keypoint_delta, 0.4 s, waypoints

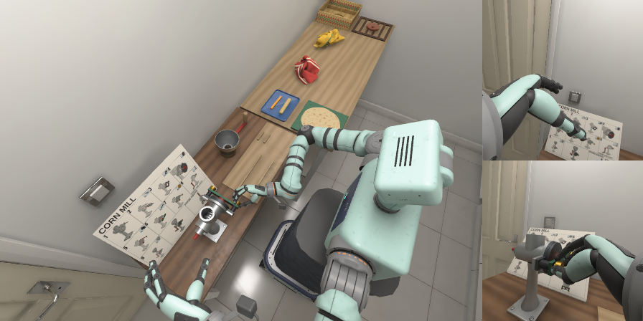R -10 805 288, -70 54 -47, -72 -53 45, 14, tips 16 28 103, 20 52 105, 0 56 107. L -119 466 42, -20 50 84, 97 22 10, 81, tips 13 10 103, 18 -89 104, 3 -89 105. Base. Camera 982, 0 86 51, 100 0 0

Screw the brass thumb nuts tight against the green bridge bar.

R494501505500497501518514489t503536479i496471486m504479490 L499500500500500500500501500 B500500500
